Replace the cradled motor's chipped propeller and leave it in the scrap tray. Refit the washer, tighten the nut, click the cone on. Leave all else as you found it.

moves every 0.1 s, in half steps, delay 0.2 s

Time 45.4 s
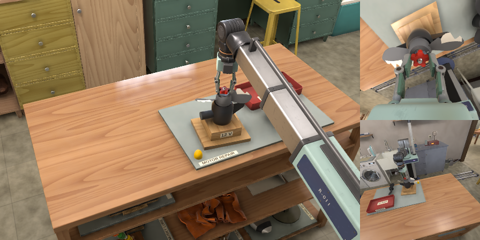C540 R543702538500600500600500505037e552651515

R499500502500356500500
R500500500500356500500
R500500500500354500500
R500500500500354500500
R500498500500354500500
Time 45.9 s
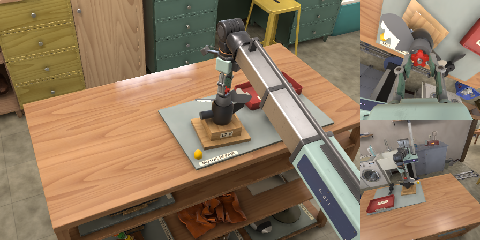C540 R543702538500600500547500588037e552651515

R500498500500356500500
R500496500500356500500
R500498500500356500500
R500498500500354500500
R500498500500354500500
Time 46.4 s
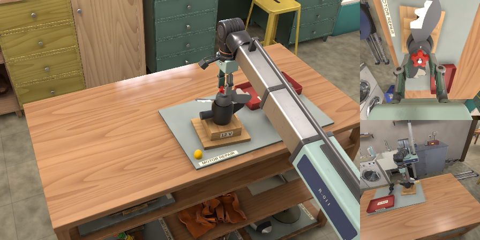C540 R543702538500600500449500586037e552650515

R500496500500356500500
R500496500500364500500
R500498500499402502500
R500500500499444502500
hold
